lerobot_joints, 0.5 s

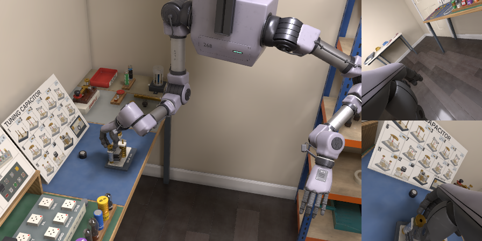R joints 0 -6 97 -43 -102 94, 373 -345 107, 1 0 -100, -19 -98 0, 25, tips 16 28 124, 22 68 125, 5 67 125, -12 43 56, -28 40 51. L joints -46 62 117 12 -31 51, 329 449 127, 0 0 -100, -100 0 0, 96, tips 15 12 123, 26 -105 124, 5 -106 125, -16 -106 122, -40 -102 103. Torso joints 555. Base. Camera 1492 469 1158, -76 -34 -56, -43 90 4
{"right_j1.pos": 0.3, "right_j2.pos": -5.7, "right_j3.pos": 97.4, "right_j4.pos": -43.0, "right_j5.pos": -101.9, "right_j6.pos": 93.9, "right_grip.pos": 26, "right_thumb_x.pos": 15.6, "right_thumb_y.pos": 27.6, "right_thumb_z.pos": 124.3, "right_index_x.pos": 22.4, "right_index_y.pos": 67.9, "right_index_z.pos": 124.8, "right_middle_x.pos": 5.0, "right_middle_y.pos": 66.8, "right_middle_z.pos": 124.8, "right_ring_x.pos": -11.8, "right_ring_y.pos": 42.8, "right_ring_z.pos": 55.9, "right_little_x.pos": -27.7, "right_little_y.pos": 40.0, "right_little_z.pos": 50.7, "left_j1.pos": -45.7, "left_j2.pos": 61.8, "left_j3.pos": 117.4, "left_j4.pos": 12.3, "left_j5.pos": -31.4, "left_j6.pos": 51.0, "left_grip.pos": 100, "left_thumb_x.pos": 15.0, "left_thumb_y.pos": 12.0, "left_thumb_z.pos": 123.1, "left_index_x.pos": 25.9, "left_index_y.pos": -105.4, "left_index_z.pos": 124.4, "left_middle_x.pos": 5.0, "left_middle_y.pos": -106.2, "left_middle_z.pos": 125.3, "left_ring_x.pos": -16.1, "left_ring_y.pos": -106.3, "left_ring_z.pos": 121.7, "left_little_x.pos": -39.7, "left_little_y.pos": -102.0, "left_little_z.pos": 103.2, "t1.pos": 555.2, "forward.pos": 0.0, "left.pos": 0.0, "turn_left.pos": 0.0}

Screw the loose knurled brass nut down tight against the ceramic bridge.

{"right_j1.pos": -5.4, "right_j2.pos": -5.4, "right_j3.pos": 103.5, "right_j4.pos": -41.7, "right_j5.pos": -90.1, "right_j6.pos": 76.7, "right_grip.pos": 31, "right_thumb_x.pos": 14.8, "right_thumb_y.pos": 24.4, "right_thumb_z.pos": 124.0, "right_index_x.pos": 22.4, "right_index_y.pos": 68.8, "right_index_z.pos": 125.8, "right_middle_x.pos": 5.0, "right_middle_y.pos": 69.3, "right_middle_z.pos": 125.5, "right_ring_x.pos": -11.7, "right_ring_y.pos": 39.6, "right_ring_z.pos": 63.9, "right_little_x.pos": -27.1, "right_little_y.pos": 37.9, "right_little_z.pos": 57.6, "left_j1.pos": -45.6, "left_j2.pos": 61.7, "left_j3.pos": 117.4, "left_j4.pos": 12.5, "left_j5.pos": -31.5, "left_j6.pos": 50.8, "left_grip.pos": 100, "left_thumb_x.pos": 15.0, "left_thumb_y.pos": 12.0, "left_thumb_z.pos": 123.1, "left_index_x.pos": 25.9, "left_index_y.pos": -105.4, "left_index_z.pos": 124.4, "left_middle_x.pos": 5.0, "left_middle_y.pos": -106.2, "left_middle_z.pos": 125.3, "left_ring_x.pos": -16.1, "left_ring_y.pos": -106.3, "left_ring_z.pos": 121.7, "left_little_x.pos": -39.7, "left_little_y.pos": -102.0, "left_little_z.pos": 103.2, "t1.pos": 555.2, "forward.pos": 0.0, "left.pos": 0.0, "turn_left.pos": 0.0}
